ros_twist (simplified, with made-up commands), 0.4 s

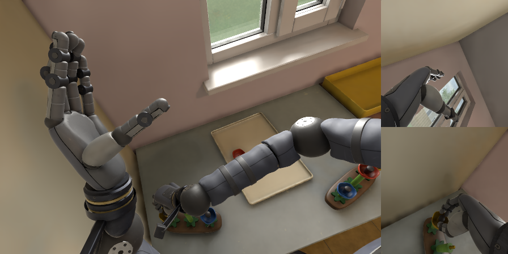R 465 236 129, -3 23 -97, 95 30 4, 20, tips 15 29 124, 24 64 126, 6 64 125, -10 42 57, -22 41 52. L 401 171 682, 5 -80 60, -71 -45 -55, 96, tips 15 12 123, 21 -106 124, 4 -106 125, -13 -107 122, -28 -104 102. Camera 193 171 811, 59 -20 -78, -50 -85 -17

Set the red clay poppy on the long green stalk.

right_twist: {linear: {x: 0.023, y: -0.131, z: 0.074}, angular: {x: 0.02, y: 0.00, z: -0.09}}
right_gripper: {position: 0.041}
right_thumb: {thumb_x: 0.000, thumb_y: -0.032, thumb_z: 0.000}
right_index: {index_x: 0.000, index_y: 0.032, index_z: 0.000}
right_middle: {middle_x: 0.000, middle_y: 0.029, middle_z: 0.000}
right_ring: {ring_x: 0.000, ring_y: -0.003, ring_z: 0.009}
right_little: {little_x: 0.000, little_y: -0.004, little_z: 0.008}
left_twist: {linear: {x: 0.000, y: 0.000, z: 0.000}, angular: {x: 0.00, y: 0.00, z: 0.00}}
left_gripper: {position: 0.096}
left_thumb: {thumb_x: 0.000, thumb_y: 0.000, thumb_z: 0.000}
left_index: {index_x: 0.000, index_y: 0.000, index_z: 0.000}
left_middle: {middle_x: 0.000, middle_y: 0.000, middle_z: 0.000}
left_ring: {ring_x: 0.000, ring_y: 0.000, ring_z: 0.000}
left_little: {little_x: 0.000, little_y: 0.000, little_z: 0.000}
